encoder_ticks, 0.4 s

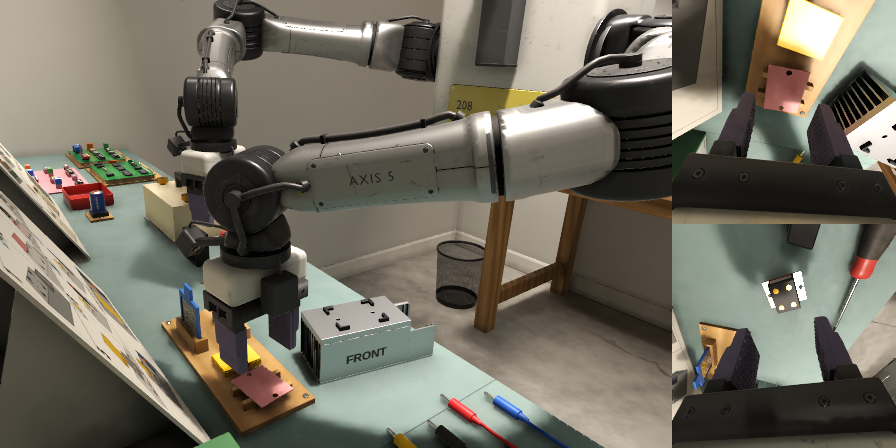R joints 98 38 -115 101 93 -69 127, 528 -189 121, 1 0 -100, -91 -42 0, 56. L joints 82 21 -98 72 86 -78 -31, 617 111 72, 0 0 -100, -99 -13 0, 53. Torso joints 367. Camera 826 508 368, -58 -74 -34, -80 60 3
3168,2477,738,3196,3104,1262,3488,56,2975,2288,938,2863,3022,1164,1698,53,367

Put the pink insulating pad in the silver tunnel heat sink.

3168,2477,738,3195,3104,1262,3487,56,2938,2277,933,2834,3000,1193,1681,53,367
